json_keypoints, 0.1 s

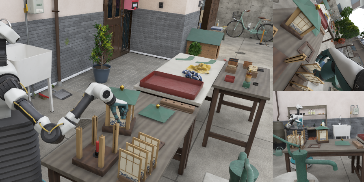R 540 -466 1042, 20 -28 -94, 86 51 3, 27, tips 15 26 124, 24 68 125, 6 68 125, -10 40 66, -22 39 59. Base. Camera -76 -1528 1758, 51 76 -40, 85 -52 8
{"arm": {"points": [516.5, -431.9, 1154.5, 520.1, -477.5, 1041.1, 560.2, -453.8, 1042.4], "thumb": [15.2, 26.4, 123.9], "index": [23.5, 68.3, 125.0], "middle": [6.3, 67.7, 124.9], "ring": [-10.1, 40.1, 65.8], "little": [-21.6, 39.3, 59.4]}, "base": [0.0, 0.0, 0.000]}

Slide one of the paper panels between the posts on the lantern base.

{"arm": {"points": [526.7, -465.3, 1143.0, 530.8, -510.7, 1029.6, 571.2, -487.0, 1031.2], "thumb": [15.4, 26.0, 124.0], "index": [23.4, 68.5, 124.9], "middle": [6.3, 67.2, 124.9], "ring": [-10.2, 40.1, 65.9], "little": [-21.2, 39.6, 58.6]}, "base": [0.1, 0.1, 0.000]}
